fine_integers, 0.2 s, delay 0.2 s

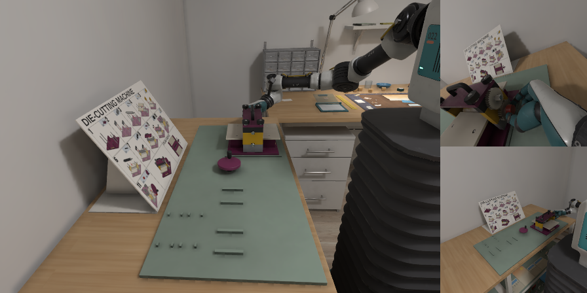R 458 -424 53, 3 90 -44, 100 -4 0, 6, tips 15 32 124, 16 61 125, 7 45 63, -10 43 56, -22 42 51. Base. Camera 494 628 455, 9 -89 -44, -100 -8 -4
45836,-42415,5274,-15669,-15084,-9830,619,1517,3188,12356,1564,6141,12481,697,4473,6319,-993,4314,5567,-2195,4152,5114,0,0,0

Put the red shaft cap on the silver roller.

45785,-42109,5256,-15672,-15087,-9829,0,1805,5446,11518,1943,3960,11628,694,4477,6315,-1009,4338,5539,-2160,4155,5131,-9,1,-4
